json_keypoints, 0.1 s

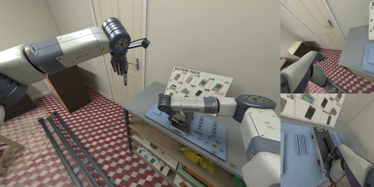R 471 -334 38, 0 0 -100, -8 -100 0, 2, tips 17 34 106, 18 57 108, 7 45 63, -10 43 56, -22 41 51. L 588 -40 342, 0 0 -100, -100 0 0, 96, tips 15 12 123, 21 -106 124, 4 -106 125, -13 -107 122, -28 -104 102. Base. Camera 135 -20 560, 79 -18 -58, -23 -97 0
{"right": {"points": [470.6, -334.4, 157.9, 471.7, -322.8, 38.0, 469.9, -345.2, 37.9], "thumb": [17.2, 33.6, 106.3], "index": [18.4, 57.5, 107.8], "middle": [6.8, 44.6, 62.9], "ring": [-9.9, 42.9, 55.9], "little": [-21.6, 41.4, 50.7]}, "left": {"points": [588.1, -40.0, 461.6, 530.2, -39.9, 341.6, 646.2, -39.9, 341.7], "thumb": [15.0, 12.0, 123.1], "index": [21.1, -105.7, 124.2], "middle": [4.0, -106.2, 125.3], "ring": [-12.6, -106.9, 121.5], "little": [-28.2, -104.4, 102.2]}, "base": [0.0, 0.0, 0.000]}

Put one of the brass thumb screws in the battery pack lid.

{"right": {"points": [472.7, -331.9, 159.1, 476.0, -323.1, 39.0, 469.4, -342.0, 39.1], "thumb": [18.8, 39.5, 103.5], "index": [19.4, 50.6, 104.7], "middle": [6.8, 44.7, 62.8], "ring": [-10.0, 42.4, 56.2], "little": [-21.0, 40.8, 51.3]}, "left": {"points": [588.9, -39.6, 461.2, 530.9, -39.6, 341.2, 646.9, -39.6, 341.2]}}
